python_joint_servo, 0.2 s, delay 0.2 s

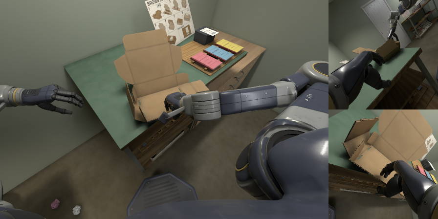R joints 54 91 -94 138 46 -76 80, 382 -124 861, 8 2 -100, 98 18 9, 35, tips 15 22 124, 24 71 125, 6 72 125, -10 40 66, -22 39 60. L joints 59 63 -55 66 121 -103 -77, 472 260 906, 0 -53 -85, 0 85 -53, 57, tips 15 -11 124, 24 -83 125, 6 -83 125, -10 -40 66, -21 -39 60. Torso joints 448. Base. Head -14 54. Camera 103 -18 1299, 56 -14 -81, -25 -97 0
right.servo_j([0.940, 1.586, -1.639, 2.400, 0.810, -1.327, 1.389])
right.gripper.move(0.035)
right.move_thumb(0.015, 0.022, 0.124)
right.move_index(0.024, 0.071, 0.125)
right.move_middle(0.006, 0.072, 0.125)
right.move_ring(-0.010, 0.040, 0.066)
right.move_little(-0.022, 0.039, 0.060)
left.servo_j([1.025, 1.104, -0.953, 1.150, 2.119, -1.798, -1.342])
left.gripper.move(0.057)
left.move_thumb(0.015, -0.011, 0.124)
left.move_index(0.024, -0.083, 0.125)
left.move_middle(0.006, -0.083, 0.125)
left.move_ring(-0.010, -0.040, 0.066)
left.move_little(-0.021, -0.039, 0.060)
torso.move(0.448)
base.move(0.000, 0.000, 0.000)
head.move(-0.251, 0.950)

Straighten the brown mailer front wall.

right.gripper.move(0.021)
right.move_thumb(0.015, 0.028, 0.124)
right.move_index(0.024, 0.063, 0.125)
right.move_middle(0.006, 0.065, 0.125)
right.move_little(-0.021, 0.039, 0.060)
left.move_index(0.024, -0.082, 0.125)
left.move_little(-0.020, -0.039, 0.060)
head.move(-0.248, 0.949)
